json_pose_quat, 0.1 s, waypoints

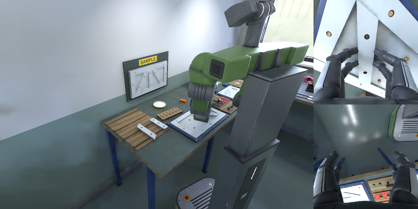R 149 -602 129, 0 0 -100, 0 100 0, 126, tips 18 -74 147, 18 74 147, -18 74 147, -18 -74 147. L 391 -195 30, 0 0 -100, -75 67 0, 33, tips 18 25 146, 18 -24 146, -18 -24 146, -18 24 146. Base. Camera -451 717 809, 76 -41 -51, -47 -88 0
{"right": {"position": [0.149, -0.602, 0.129], "rotation": [0.001, 0.000, -1.000, -0.001], "gripper": 0.126, "thumb": [0.018, -0.074, 0.147], "index": [0.018, 0.074, 0.147], "middle": [-0.018, 0.074, 0.147], "ring": [-0.018, -0.074, 0.147]}, "left": {"position": [0.391, -0.195, 0.030], "rotation": [0.001, 0.408, -0.913, 0.000], "gripper": 0.033, "thumb": [0.018, 0.025, 0.146], "index": [0.018, -0.024, 0.146], "middle": [-0.018, -0.024, 0.146], "ring": [-0.018, 0.024, 0.146]}, "base": [0.000, 0.000, 0.000]}

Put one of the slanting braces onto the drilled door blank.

{"right": {"position": [0.150, -0.602, 0.129], "rotation": [0.000, 0.000, -1.000, 0.000]}, "left": {"position": [0.391, -0.195, 0.029], "rotation": [0.000, 0.404, -0.915, 0.003], "gripper": 0.019, "thumb": [0.018, 0.017, 0.143], "index": [0.018, -0.012, 0.143], "middle": [-0.018, -0.013, 0.142], "ring": [-0.018, 0.012, 0.143]}}
